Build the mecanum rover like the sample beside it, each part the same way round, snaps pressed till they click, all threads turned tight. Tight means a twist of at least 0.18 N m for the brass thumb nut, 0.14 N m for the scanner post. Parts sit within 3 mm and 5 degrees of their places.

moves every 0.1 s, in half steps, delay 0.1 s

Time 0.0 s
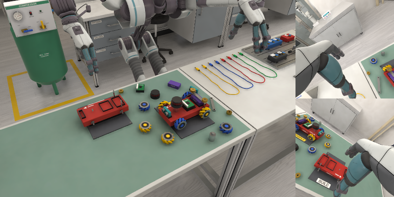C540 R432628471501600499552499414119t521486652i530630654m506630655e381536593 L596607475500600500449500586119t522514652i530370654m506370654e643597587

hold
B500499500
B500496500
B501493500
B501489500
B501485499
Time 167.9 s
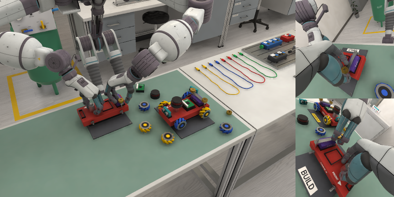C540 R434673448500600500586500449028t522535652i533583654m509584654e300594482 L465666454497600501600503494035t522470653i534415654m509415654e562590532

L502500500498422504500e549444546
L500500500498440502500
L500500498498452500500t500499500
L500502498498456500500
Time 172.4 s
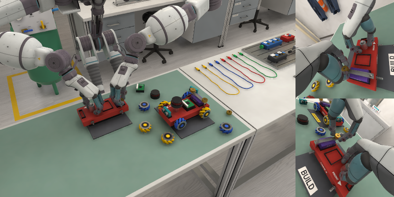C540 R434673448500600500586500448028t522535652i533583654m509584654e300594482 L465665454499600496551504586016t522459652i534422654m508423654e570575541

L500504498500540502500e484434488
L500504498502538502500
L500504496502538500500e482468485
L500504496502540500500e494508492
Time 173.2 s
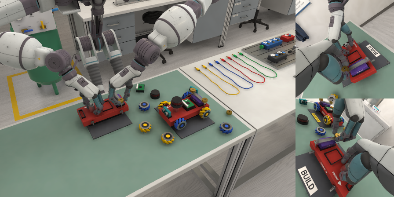C540 R434673448500600500586500448028t522535652i533583654m509584654e300594482 L465665454496600497591504541016t521460652i534423654m508423654e568577538

L500504498502556500500e483566483
L500504498502572500500
L498504498502586498500e444548448
L498502498502598498500e424530432
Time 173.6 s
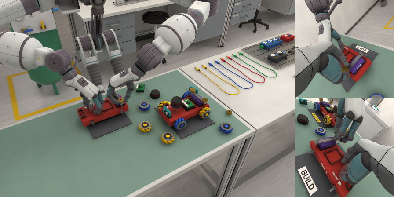C540 R434673448500600500586500449028t522535652i533583654m509584654e300594482 L466665454495600499600505496016t520460652i534423654m508423654e561590532

L498502498502606498500e406516421
L498502498502610498500e396504421
L498502498502610496500
L498502498500610496500e394484431
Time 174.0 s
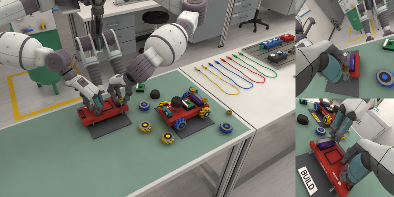C540 R434673448500600500586500449028t522534652i533583653m509583654e300594482 L465665453495600502568505427016t520460652i533424654m508423654e541593517

L498502500500600496500
L500502500500562494500t502485496i499504499
hold
L502502500502504496500
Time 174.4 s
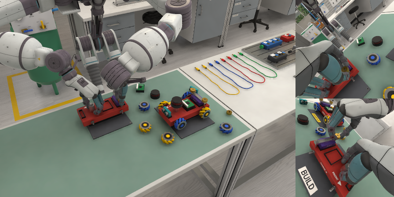C540 R434673448500600500586500449028t522535652i533583654m509584654e300594482 L465665453498600504517504402016t521461653i533424654m508424654e530590510

hold
hold
L502502500500494498500t501489498i500503500m500503499
L502502500498482498500t500497500i500501500m500501500e516496508
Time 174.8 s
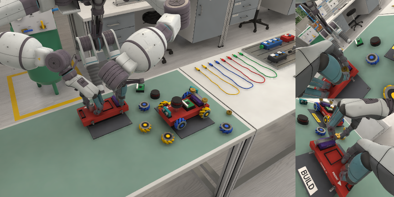C540 R434673448500600500586500449028t522535652i533583654m509584654e300594482 L465665453498600505517505402016t521461653i533424654m508424654e529591510

L504502500498446498500t500501500i500499500m500499500
L504502500500412498500e577512544
L506504500502394500500t501500499e596512559
L504502500500390502500t501500500i500498500m500499500e606506571
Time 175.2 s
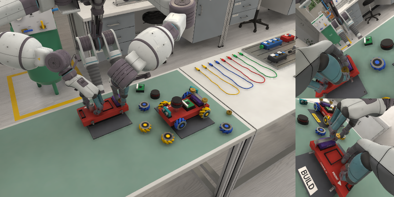C540 R434673448500600500586500449028t522535652i533583654m509584654e300594482 L465665454498600503559504419020t520464653i533423654m508423654e543592517

L504502500500390502500t501503500i500496500m500496500e606498579
L502500500500390502500t501506500i500492500m500491500
L502500500500398502500i500492501m500490500e584474573
L502502500498408502500m501495500
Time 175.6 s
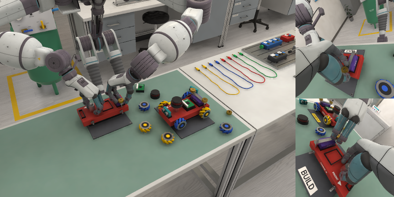C540 R434673448500600500586500449028t522535652i533583654m509584654e300594482 L465666454497600501599503486030t521468653i533418654m508417654e562589532

L500500498498422504500e547442543
L500500498498438504500
L500500498498452502500
L500500498498456500500
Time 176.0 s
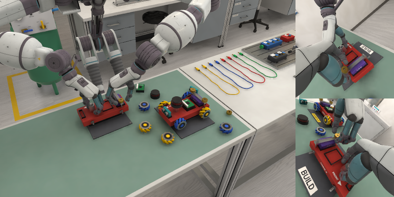C540 R434673448500600500586500449028t522535652i533583654m509584654e300594482 L465666454496600499593504537035t521470653i533414655m509414654e568576538

L500500498498456500500e484408493
L500500498500460500500
L498500500500464500500e486446496
L498502500500466500500e506498506
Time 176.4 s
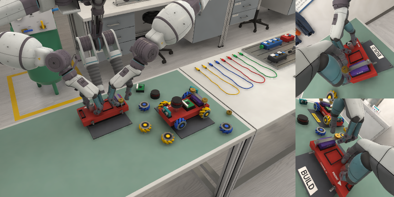C540 R434673448500600500586500449028t522535652i533583654m509584654e300594482 L465666454497600497577504564035t521470653i533414655m509414654e565560537

L500502500500464502500e523540517
L502502496500464502500e527570519
L502502494500464500500e523576517
L500502496500458498500
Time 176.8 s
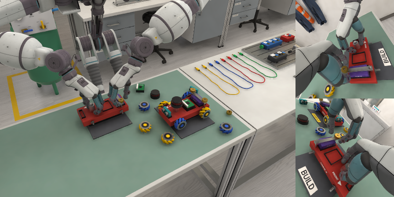C540 R434673448500600500586500449028t522535652i533583654m509584654e300594482 L465666454497600497558505581035t521470653i533414655m509414654e569572540

L498502498500442498500
L496502498498426500500e488562486
L496502498498414500500
L496502496500402498500e446546444
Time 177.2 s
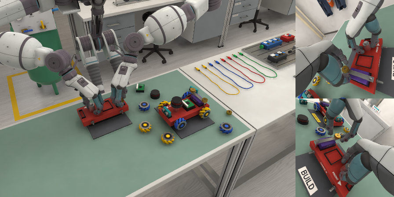C540 R434673448500600500586500449028t522535652i533583654m509584654e300594482 L465665454498600495515505599035t521470653i533414655m509414654e567585537

L496504496502394496500
L496502496502392496500e410542423
L494502498500420496500
L492502498500462496500t508499501
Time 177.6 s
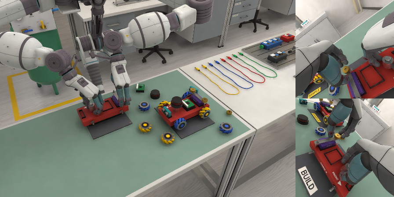C540 R434673448500600500586500449028t522534652i533583653m509584654e301594482 L466665454501600496443504582035t513470652i533414655m509414654e553594525

Lt513499502
Lt516500502
Lt516500502i500501500
Lt511497501i500505500m500503501
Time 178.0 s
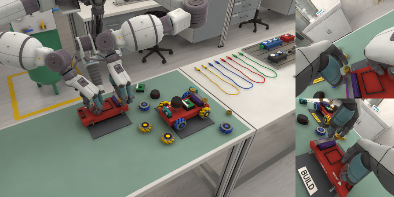C540 R434673448500600500586500448028t521534652i533583653m509584654e300594482 L466665454503600496436505577034t512468652i533414655m509414654e551594524

L492504494t510494501i500508500m500507501
Lm500510500
L494504494500500502500t510493501i500506500m500506500
L494504494t510493501i500501500m500506500
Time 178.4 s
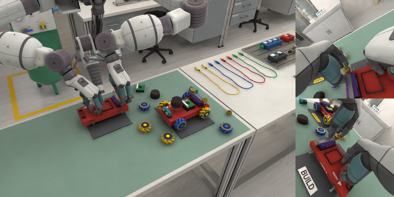C540 R434673448500600500586500448028t521534652i533583653m509584654e300594482 L466665454503600496437505577023t512465653i533421655m509422655e551594524

L494504494500502500500t510493501
L494506494502528500500t510495499i500504499m500502499e520482513
L494506496502570500500t510492498i499506498m499503498
L496504498500598502500t510497500i500506499m500501499e576460564
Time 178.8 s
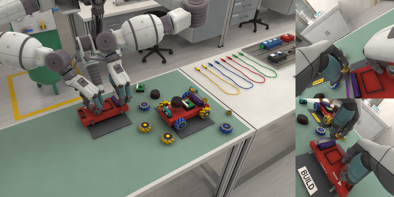C540 R434673448500600500586500449028t522535652i533583654m509584654e300594482 L465665454503600496449505586016t514461653i534422655m509425654e556591527

L500502500500608502500i500503499
L498502500500602504500t504491498i499505498m500502499e562456562
L498504498500588504500t501485496i499508498m500505498
L498504500502580504500t500483495i498509497m500507498e523442525
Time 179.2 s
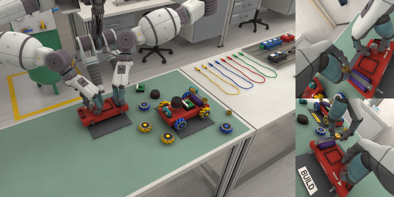C540 R434673448500600500586500448028t521534652i533583653m509584654e300594482 L466665454501600495522505597016t520461653i534422655m509426654e569580539

L498502500502564504500
L498502500502548504500e492444496
L498502500502540502500t502485496m499508497e482430487
L498504500502538502500e471430479
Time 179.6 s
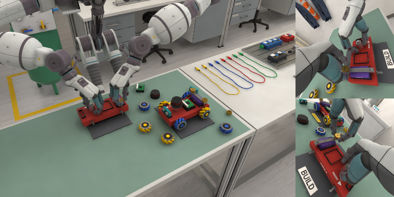C540 R434673448500600500586500449028t521534652i533583653m509583654e300594482 L466666454498600496562505579015t517459653i534422655m509425655e568567539

L498504500502536500500
L498502498502536500500e498516496
L500502500502540500500e520578509
L500502500502544502500
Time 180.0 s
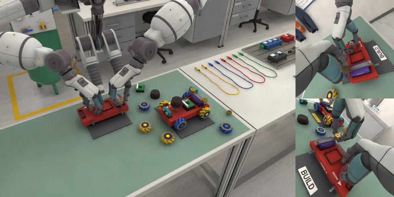C540 R434673448500600500586500449028t522535652i533583654m509584654e300594482 L465666453497600496581505559015t516460653i533423654m508426654e567568538

L500502500502548502500t501485495i499508498m500507497
L500502500502548500500e496568496
L500502500502554500500
L500502500502568500500e467558469
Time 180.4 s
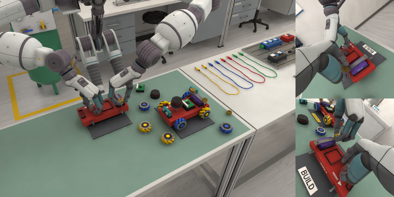C540 R434673448500600500586500449028t522534652i533583653m509584654e300594482 L465665453496600498596505527015t516459653i534423655m508425654e567585538

L500502500502582500500
L500502498502594498500e430534436
L500502498502604498500e410516423
L500502498500610496500
